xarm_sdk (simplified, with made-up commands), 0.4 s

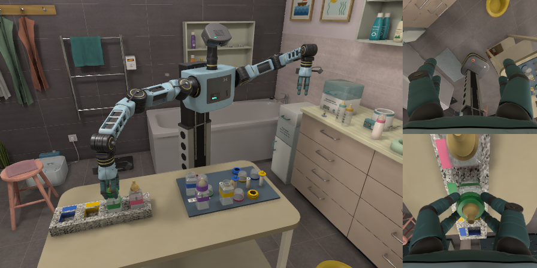R 267 -751 122, 0 -1 -100, 86 -51 0, 34, tips 19 -24 131, 19 26 131, -19 24 131, -19 -22 131. L 428 363 369, 0 0 -100, 52 -86 0, 112, tips 19 66 131, 19 -66 131, -19 -66 131, -19 66 131. Base. Camera 1119 -1019 757, -68 60 -42, 66 75 0
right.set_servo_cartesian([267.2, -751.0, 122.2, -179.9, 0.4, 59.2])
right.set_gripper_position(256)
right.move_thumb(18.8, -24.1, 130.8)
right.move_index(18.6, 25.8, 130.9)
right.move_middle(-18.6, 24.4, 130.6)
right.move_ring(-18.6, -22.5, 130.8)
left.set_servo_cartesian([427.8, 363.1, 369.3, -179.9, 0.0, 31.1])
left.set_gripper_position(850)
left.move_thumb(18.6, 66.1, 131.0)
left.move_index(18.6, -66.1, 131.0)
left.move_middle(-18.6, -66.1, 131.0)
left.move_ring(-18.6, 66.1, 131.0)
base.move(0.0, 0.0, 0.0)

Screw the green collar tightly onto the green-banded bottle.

right.set_servo_cartesian([267.0, -751.5, 123.2, -180.1, 0.0, 65.3])
right.set_gripper_position(296)
right.move_thumb(18.9, -27.6, 130.8)
right.move_index(18.6, 29.3, 131.0)
right.move_middle(-18.6, 28.0, 130.6)
right.move_ring(-18.6, -25.9, 130.9)
left.set_servo_cartesian([427.8, 363.4, 369.1, -179.9, 0.1, 31.0])
base.move(-0.1, -0.1, 0.0)
